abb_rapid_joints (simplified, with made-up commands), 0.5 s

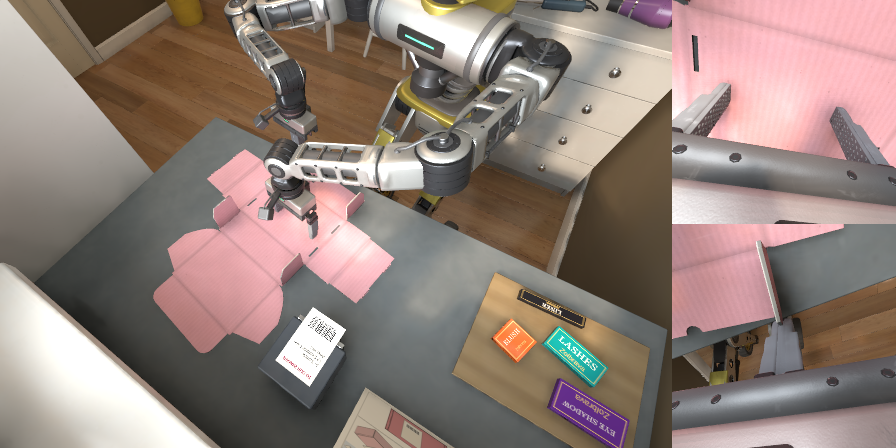R joints 77 49 -82 125 -100 93 -109, 350 -162 804, 2 0 -100, 6 -100 0, 0. L joints 91 4 -104 70 -88 76 -112, 500 -17 775, 7 1 -100, 5 -100 0, 108. Torso joints 290. Base. Camera 695 360 1459, -32 -38 -87, -70 71 -5
T_ROB_R: MoveAbsJ [76.6,49.4,-82.0,125.3,-99.6,92.9,-108.6], v10, fine, tool0;
T_ROB_R: g_MoveTo 0.0;
T_ROB_L: MoveAbsJ [91.0,4.5,-104.2,69.8,-88.0,75.7,-111.5], v10, fine, tool0;
T_ROB_L: g_MoveTo 108.0;
Set_torso [290.5];
Set_base [0.0,0.0,0.0];

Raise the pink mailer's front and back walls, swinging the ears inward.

T_ROB_R: MoveAbsJ [81.0,44.5,-79.0,112.9,-91.9,97.9,-115.4], v150, fine, tool0;
T_ROB_R: g_MoveTo 0.3;
T_ROB_L: MoveAbsJ [89.6,3.1,-105.5,67.9,-88.7,75.5,-111.9], v20, fine, tool0;
T_ROB_L: g_MoveTo 110.0;
Set_torso [289.4];
Set_base [0.1,0.0,0.0];
